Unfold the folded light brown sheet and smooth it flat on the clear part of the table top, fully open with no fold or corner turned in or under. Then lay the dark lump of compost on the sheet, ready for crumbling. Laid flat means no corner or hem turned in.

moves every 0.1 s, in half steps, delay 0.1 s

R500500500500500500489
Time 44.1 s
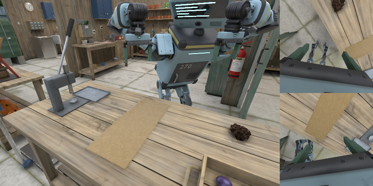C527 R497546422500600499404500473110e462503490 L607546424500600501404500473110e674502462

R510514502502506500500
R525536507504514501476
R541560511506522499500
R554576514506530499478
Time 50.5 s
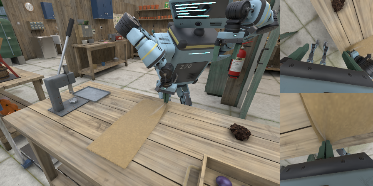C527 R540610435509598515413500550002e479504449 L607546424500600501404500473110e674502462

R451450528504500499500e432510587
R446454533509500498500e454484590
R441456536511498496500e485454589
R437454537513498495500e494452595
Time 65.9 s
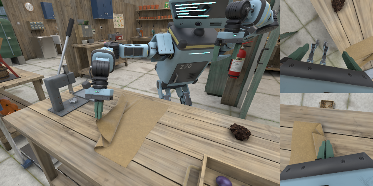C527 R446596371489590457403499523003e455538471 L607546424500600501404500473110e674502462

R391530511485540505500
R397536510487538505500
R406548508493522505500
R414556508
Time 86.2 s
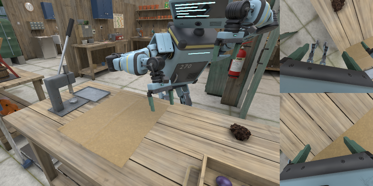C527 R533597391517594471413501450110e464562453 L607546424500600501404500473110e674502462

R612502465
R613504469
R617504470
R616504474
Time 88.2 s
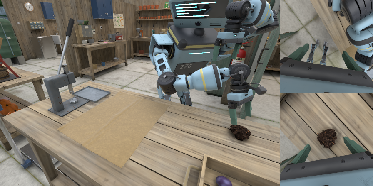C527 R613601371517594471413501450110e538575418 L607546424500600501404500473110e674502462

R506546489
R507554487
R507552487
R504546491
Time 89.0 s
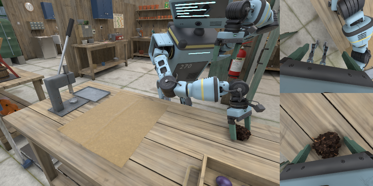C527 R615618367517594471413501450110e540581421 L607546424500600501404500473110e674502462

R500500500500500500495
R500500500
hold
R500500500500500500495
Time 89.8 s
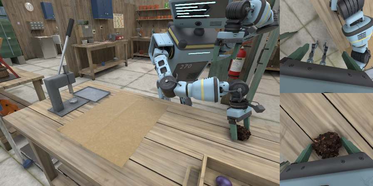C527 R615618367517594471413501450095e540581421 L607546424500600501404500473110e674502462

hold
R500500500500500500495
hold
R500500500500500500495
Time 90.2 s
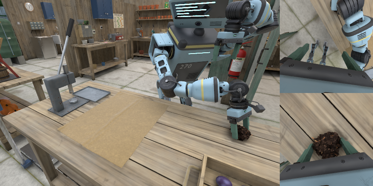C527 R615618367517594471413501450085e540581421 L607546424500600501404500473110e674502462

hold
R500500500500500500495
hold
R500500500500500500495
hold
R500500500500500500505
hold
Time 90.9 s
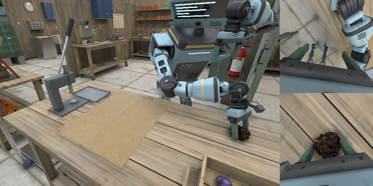C527 R615618367517594471413501450078e540581421 L607546424500600501404500473110e674502462

R500500500500500500505
hold
R500494500
R500472500
R496448501
R472438506e472476488
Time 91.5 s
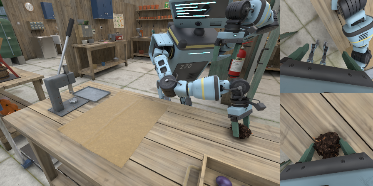C527 R615612367517594471413501450078e540579420 L607546424500600501404500473110e674502462

R442442514e445482490
R418464521502506500500e424500500
R405488524502512500500e414512510
R400500525500512500500e408514519
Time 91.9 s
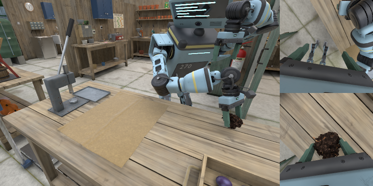C527 R599604371516594470411501454077e525578420 L607546424500600501404500473110e674502462

R398500525500510500500
R396502525502508500500
R398502525502508502500
R398502525500510502500
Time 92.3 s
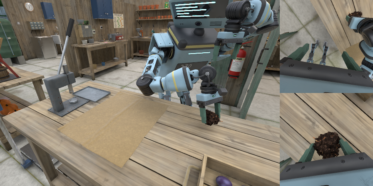C527 R576603377514594469408500460077e505580426 L607546424500600501404500473110e674502462

R400502525500510500500
R400500525502508500500
R400500525502508500500
R400500525500510500500
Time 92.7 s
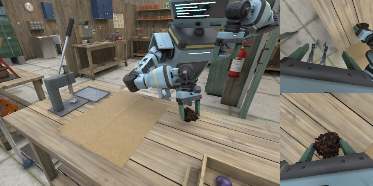C527 R554604383512594468406501467077e485577437 L607546424500600501404500473110e674502462

R400500525500510500500e413456563
R400500525502508500500
R398500525502508500500
R400500525500508500500
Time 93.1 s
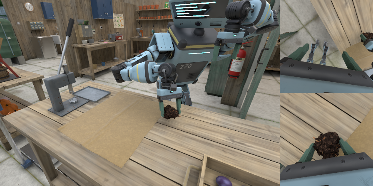C527 R532604388510594468404501473077e466566452 L607546424500600501404500473110e674502462

R400498525500508502500
R400498525500508502500
R400500525500510500500
R400500525502510500500e483378570
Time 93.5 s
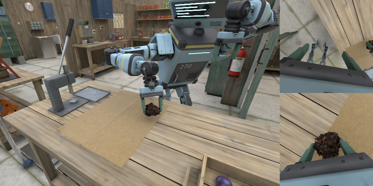C527 R510604394507594466402500480077e455541469 L607546424500600501404500473110e674502462

R398498525502508500500e497396563
R398498525500508500500e504414558
R398500525500510500500e505434554
R400506525500510500500
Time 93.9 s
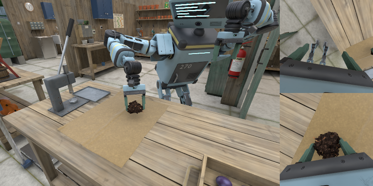C527 R488604400505594467401500486077e455521482 L607546424500600501404500473110e674502462

R407514523500510502500
R435538518
R465556511
R487554503
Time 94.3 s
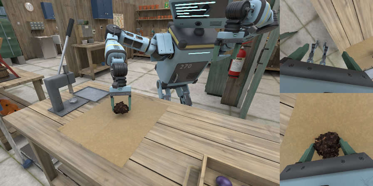C527 R473611404503594466400500491077e456519486 L607546424500600501404500473110e674502462

R498540502500500500533
R502520500
hold
R500500500
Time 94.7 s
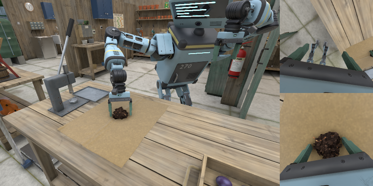C527 R472617404503594466400500491110e455521483 L607546424500600501404500473110e674502462

hold
hold
hold
R498476508
R498450518
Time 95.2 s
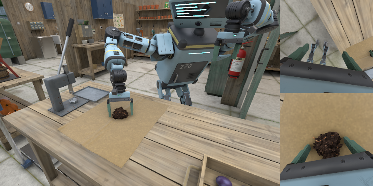C527 R472615404503594466400500491110e456519485 L607546424500600501404500473110e674502462

R500430527
R503418533502500500500e515456554
R506416538508504500500
R509418543515508499500
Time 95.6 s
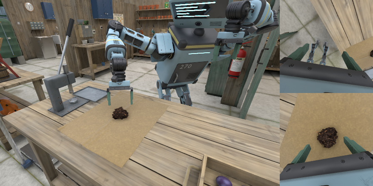C527 R473598412502595468400500492110e459509496 L607546424500600501404500473110e674502462

R513428542516510499500
R514440538514510501500
R510456529510506500500
R506470520508504500500
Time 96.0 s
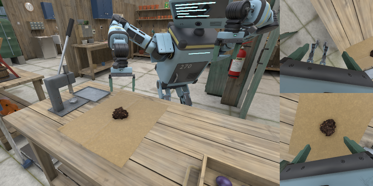C527 R475584420500597478400500499110e463502503 L607546424500600501404500473110e674502462

R502484511
hold
hold
hold
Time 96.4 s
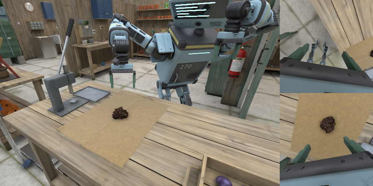C527 R476582421500598480400500500110e464501504 L607546424500600501404500473110e674502462

hold
hold
hold
hold
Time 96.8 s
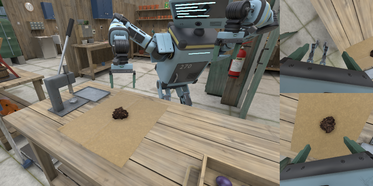C527 R476582421500598480400500500110e464501504 L607546424500600501404500473110e674502462

hold
hold
hold
hold
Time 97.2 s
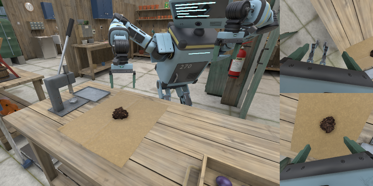C527 R476582421500598480400500500110e464501504 L607546424500600501404500473110e674502462

done
